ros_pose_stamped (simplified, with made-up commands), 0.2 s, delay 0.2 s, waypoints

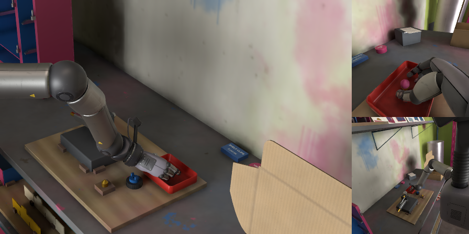R 583 -368 41, 75 10 -66, 13 -99 0, 22, tips 13 15 104, 13 63 106, 5 37 61, -8 34 55. Base. Camera -291 -1358 1003, 57 64 -51, 76 -64 4
pose: {position: {x: 0.5829, y: -0.3682, z: 0.0408}, orientation: {x: -0.909, y: -0.058, z: -0.412, w: 0.026}}
gripper: {position: 0.0221}
thumb: {thumb_x: 0.0125, thumb_y: 0.0153, thumb_z: 0.1045}
index: {index_x: 0.0130, index_y: 0.0630, index_z: 0.1057}
middle: {middle_x: 0.0053, middle_y: 0.0368, middle_z: 0.0612}
ring: {ring_x: -0.0084, ring_y: 0.0340, ring_z: 0.0546}
base: {forward: 0.0000, left: 0.0000, turn_left: 0.000}

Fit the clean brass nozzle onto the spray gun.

pose: {position: {x: 0.5774, y: -0.3658, z: 0.0684}, orientation: {x: -0.936, y: -0.089, z: -0.341, w: 0.020}}
gripper: {position: 0.0224}
thumb: {thumb_x: 0.0127, thumb_y: 0.0143, thumb_z: 0.1045}
middle: {middle_x: 0.0055, middle_y: 0.0368, middle_z: 0.0625}
ring: {ring_x: -0.0084, ring_y: 0.0340, ring_z: 0.0555}
base: {forward: -0.0001, left: 0.0001, turn_left: 0.000}
